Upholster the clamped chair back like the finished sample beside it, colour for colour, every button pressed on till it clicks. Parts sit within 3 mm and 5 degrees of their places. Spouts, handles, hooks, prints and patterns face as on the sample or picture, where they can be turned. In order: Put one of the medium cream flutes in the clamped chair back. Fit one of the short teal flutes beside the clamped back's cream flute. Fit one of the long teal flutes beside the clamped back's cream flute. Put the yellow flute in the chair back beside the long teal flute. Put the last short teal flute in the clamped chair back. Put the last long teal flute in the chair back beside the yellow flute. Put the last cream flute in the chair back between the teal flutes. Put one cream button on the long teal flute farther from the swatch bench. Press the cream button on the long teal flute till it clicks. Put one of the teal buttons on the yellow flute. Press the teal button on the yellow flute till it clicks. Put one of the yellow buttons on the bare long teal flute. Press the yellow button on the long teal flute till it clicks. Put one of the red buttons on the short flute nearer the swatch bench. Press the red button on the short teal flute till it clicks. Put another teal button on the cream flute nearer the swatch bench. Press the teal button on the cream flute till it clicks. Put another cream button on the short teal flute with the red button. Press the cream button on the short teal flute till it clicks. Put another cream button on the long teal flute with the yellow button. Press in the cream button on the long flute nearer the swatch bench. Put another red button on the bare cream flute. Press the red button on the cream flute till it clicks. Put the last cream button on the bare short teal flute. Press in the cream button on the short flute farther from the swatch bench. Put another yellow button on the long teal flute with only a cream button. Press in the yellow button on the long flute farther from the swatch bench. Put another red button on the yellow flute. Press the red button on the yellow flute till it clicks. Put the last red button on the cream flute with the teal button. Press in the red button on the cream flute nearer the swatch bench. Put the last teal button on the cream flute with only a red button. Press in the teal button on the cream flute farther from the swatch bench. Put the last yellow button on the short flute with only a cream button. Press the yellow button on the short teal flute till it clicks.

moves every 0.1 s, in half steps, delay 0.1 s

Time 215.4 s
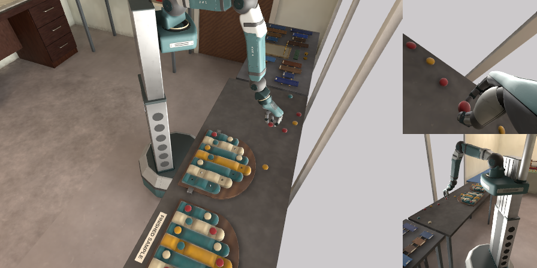C548 R588729473500600500583500444014t515526624i515565626m506543571e538593502

R400498414500526500500
R398498415501526502500
R397500416501526502500
R397502416498528501500
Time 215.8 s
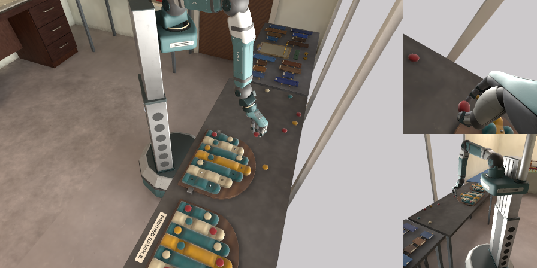C548 R567728455500600501570500428014t515526624i515565626m506543571e527591490

R395502417498528501500
R393502418498528501500
R392504421498526501500
R392506424500526500500
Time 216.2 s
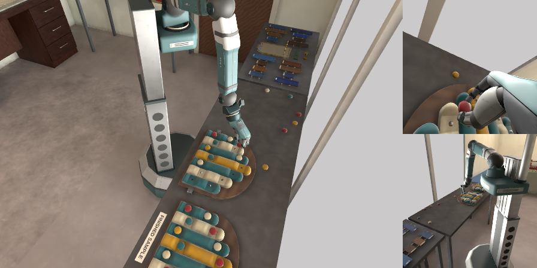C548 R545729437500600500553500415014t515526624i515565626m506543571e514591479

R390506425500528500500
R390506425500526500500
R391506426500524500500
R397510432498522501500
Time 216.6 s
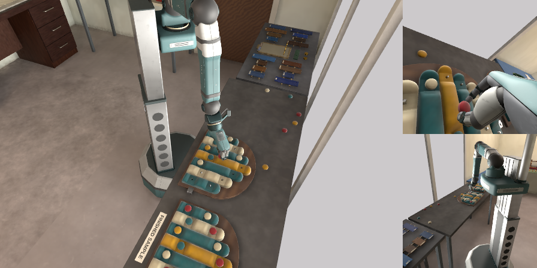C548 R522730421500600500535500406014t515526624i515565626m506543571e499593471

R408514440498520501500
R438520460500514500500
R467524479
R486518492498502501500
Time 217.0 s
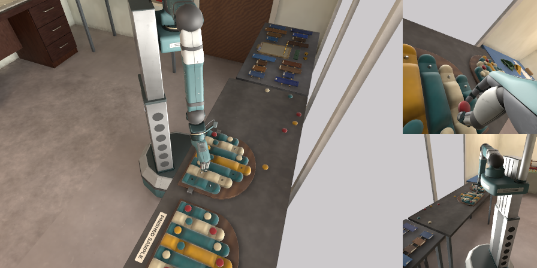C548 R504733409500600500521500402014t515526624i515565626m506543571e488598466

hold
hold
hold
R500506500
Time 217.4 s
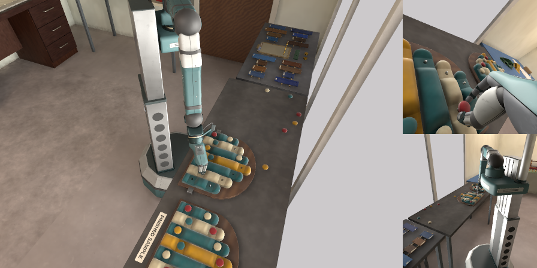C548 R502735408500600500520500402014t515526624i515565626m506543571e487600466

R502512499i500498499m500500499
R502516499t500501500i500499500
R501514502t500499500i500501500m500500501
R501508502t500496500i500503500m500500501
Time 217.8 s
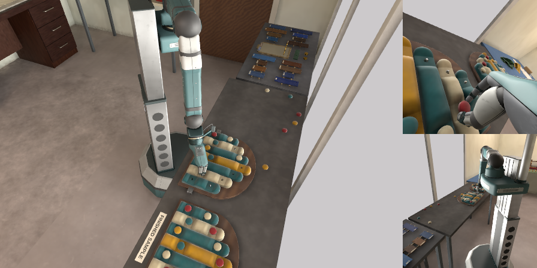C548 R503738408500600500520500402014t515525624i515565626m506543571e487603465

R500500500t500499500i500501500
R500492500t500498500i500502500
R498486501t500507500i500494500m500500502
R499488503t500512500
